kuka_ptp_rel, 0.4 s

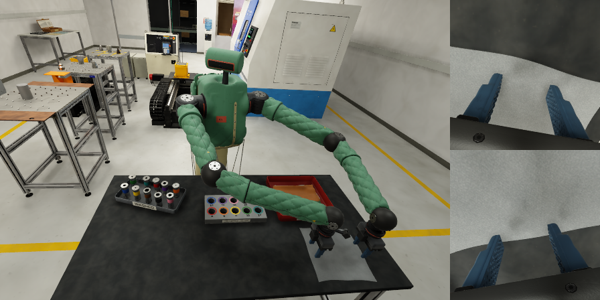R joints 81 3 -87 56 80 -87 -19, 949 146 888, 0 0 -100, 95 -30 0, 54. L joints 81 34 -85 59 84 -85 -83, 1013 347 887, -1 0 -100, 95 -31 -1, 54. Torso joints 672. Base. Camera 1300 -472 1747, -77 32 -56, 34 94 7

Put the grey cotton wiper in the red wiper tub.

R: PTP_REL {A1 -1.08, A2 -0.44, A3 -0.16, A4 -1.07, A5 -0.75, A6 0.90, A7 -0.54}
L: PTP_REL {A1 -1.15, A2 -0.42, A3 0.15, A4 -0.84, A5 -0.54, A6 0.98, A7 -0.39}
